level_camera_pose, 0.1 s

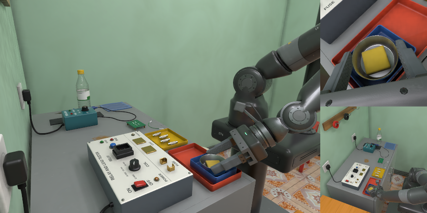R 145 291 469, -82 57 8, 9 0 100, 70. Camera 329, 0 29 96, 100 0 0
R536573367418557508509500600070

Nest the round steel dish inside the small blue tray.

R536573367418557508509500600085
